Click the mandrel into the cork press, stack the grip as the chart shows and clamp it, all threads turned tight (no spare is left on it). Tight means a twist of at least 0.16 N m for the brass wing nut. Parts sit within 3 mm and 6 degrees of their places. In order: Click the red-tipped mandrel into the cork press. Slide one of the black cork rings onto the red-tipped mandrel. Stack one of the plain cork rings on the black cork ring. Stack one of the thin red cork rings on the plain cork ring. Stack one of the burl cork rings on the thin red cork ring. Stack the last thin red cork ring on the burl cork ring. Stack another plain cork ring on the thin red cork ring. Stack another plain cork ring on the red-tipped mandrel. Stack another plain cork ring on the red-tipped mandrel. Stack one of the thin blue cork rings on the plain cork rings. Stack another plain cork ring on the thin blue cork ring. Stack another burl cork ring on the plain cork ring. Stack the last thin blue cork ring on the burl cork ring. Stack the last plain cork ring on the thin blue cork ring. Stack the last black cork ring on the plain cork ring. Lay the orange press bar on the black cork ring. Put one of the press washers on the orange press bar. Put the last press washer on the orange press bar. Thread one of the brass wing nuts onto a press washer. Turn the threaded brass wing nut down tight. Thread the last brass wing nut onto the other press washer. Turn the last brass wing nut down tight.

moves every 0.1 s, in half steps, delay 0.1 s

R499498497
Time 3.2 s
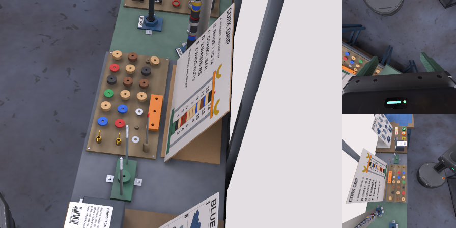C551 R385768582500600500439500579110e337670514

B502502498
B506507491
B512513482
R501502502 B518520473
B524526465
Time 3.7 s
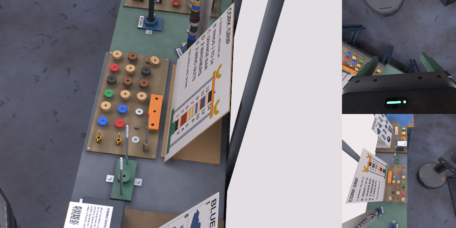C551 R389768584500600500441500581110e338669517

B529531457
B534536450
B539540444
B543544438
B546546434
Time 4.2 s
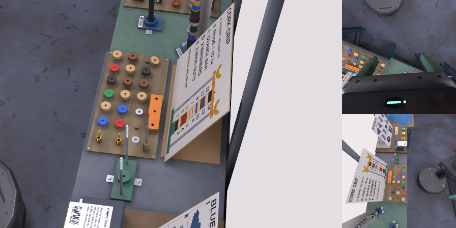C551 R410768594500600500457500590110e347670536

B548549431
B549550429
B550550428
B550550429
B549549430
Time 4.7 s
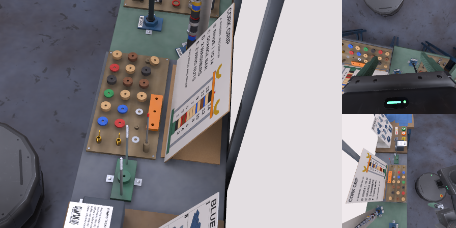C551 R444768602500600500482500598110e367670561

B547547433
B544545437
B540542442
B536537447
B531532454
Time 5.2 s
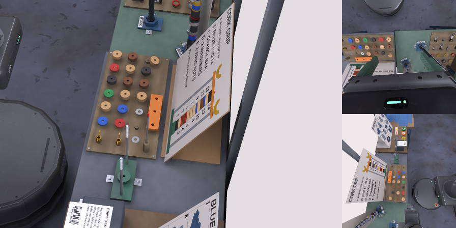C551 R476768601500600500506500600110e392670580

B526527462
B520522470
B514516479
B508509488
hold
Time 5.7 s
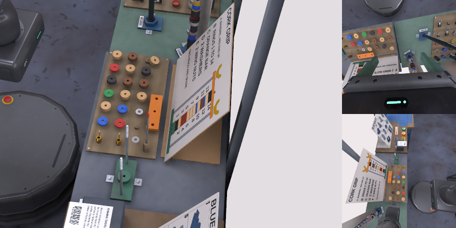C551 R491768597500600500517500599110e407669587

hold
hold
hold
R503506466500512500466
R506510431500526500500
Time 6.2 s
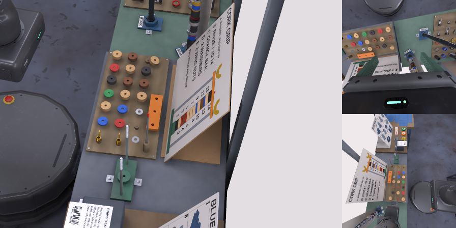C551 R491768596500600500518500598110e408670587

R509514409500534500500
R509516402500536500500
R510518399499536498500
R510518399499538498500
R508516400498538501500
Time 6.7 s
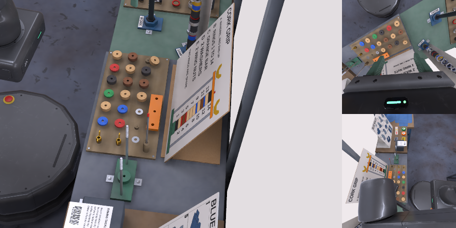C551 R494772571500600500548500588076e412670581

R510516399498538501500
R510516399499538498500
R510518399499538498500
R510516399497536499500
R510516399498536501500
